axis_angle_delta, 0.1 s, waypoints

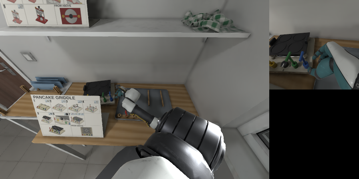R 483 -342 975, 55 42 -72, 61 -79 0, 15, tips 16 26 124, 15 68 126, 7 43 74, -10 40 66, -21 39 59. Base. Head -49 46. Camera 43 -65 1556, 46 -52 -72, -75 -66 0

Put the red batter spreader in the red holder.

position: -1.9 -0.3 1.1; rotation: -0.12 0.28 0.95 23.2; gripper: 1.6; thumb: 0.0 0.0 0.0; index: 0.1 0.0 0.0; middle: 0.0 0.0 0.0; little: 0.0 0.0 -0.1
base: 0.0 0.0 -0.1
head: 0.8 0.0
